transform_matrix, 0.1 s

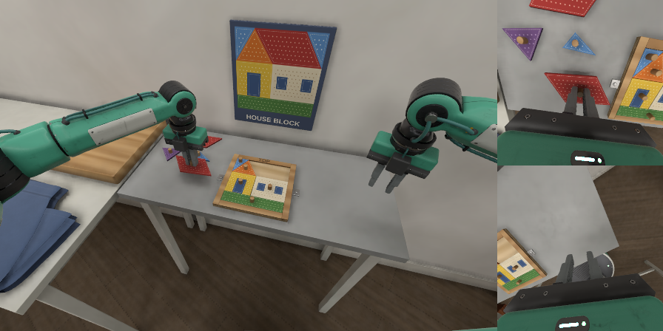R 457 -338 143, 0 0 -100, -60 -80 0, 27. L 644 136 64, -1 1 -100, -33 -94 -1, 12. Base. Camera 136 -6 556, 70 -4 -72, -6 -100 0
right matrix: 0.798 -0.603 -0.003 0.457 -0.603 -0.798 0.003 -0.338 -0.005 -0.001 -1.000 0.143; gripper: 0.027
left matrix: 0.943 -0.333 -0.012 0.644 -0.333 -0.943 0.010 0.136 -0.014 -0.005 -1.000 0.064; gripper: 0.012
base: 0.000 0.000 0.000

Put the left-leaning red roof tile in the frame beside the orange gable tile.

right matrix: 0.798 -0.603 -0.003 0.457 -0.603 -0.798 0.002 -0.338 -0.004 0.000 -1.000 0.143
left matrix: 0.937 -0.349 -0.006 0.642 -0.349 -0.937 0.011 0.080 -0.010 -0.008 -1.000 0.064; gripper: 0.000
